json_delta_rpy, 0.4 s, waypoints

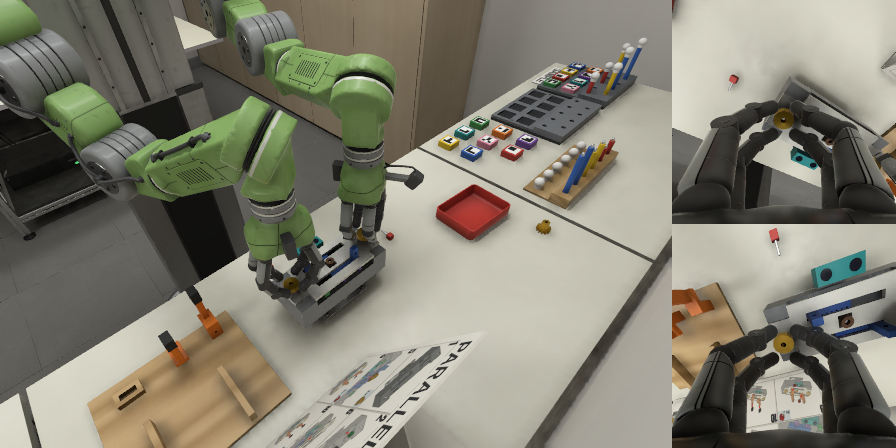R 516 -33 108, 0 0 -100, 28 96 0, 12, tips 18 -14 147, 18 14 147, -18 14 147, -18 -14 146. L 517 128 109, 0 0 -100, 50 -86 0, 11, tips 19 14 147, 18 -14 147, -18 -14 146, -18 14 146. Base. Camera 857 -203 582, -56 45 -69, 66 75 -6

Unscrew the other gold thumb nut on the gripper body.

{"right": {"position": {"x": 0.0, "y": 0.0, "z": -6.0}, "rotation": {"roll": 0.2, "pitch": -0.2, "yaw": -6.5}, "thumb": {"thumb_x": -0.3, "thumb_y": -0.3, "thumb_z": 0.6}, "index": {"index_x": 0.0, "index_y": -0.4, "index_z": 0.3}, "ring": {"ring_x": 0.0, "ring_y": 0.0, "ring_z": 0.5}}, "left": {"position": {"x": 0.0, "y": 0.0, "z": -6.0}, "rotation": {"roll": 0.0, "pitch": 0.1, "yaw": -6.5}, "thumb": {"thumb_x": 0.0, "thumb_y": 0.1, "thumb_z": 0.0}, "index": {"index_x": 0.0, "index_y": 0.1, "index_z": -0.2}, "middle": {"middle_x": 0.0, "middle_y": 0.2, "middle_z": -0.3}, "ring": {"ring_x": 0.0, "ring_y": 0.1, "ring_z": 0.0}}, "base": {"forward": 0.7, "left": -0.1, "turn_left": -0.1}}
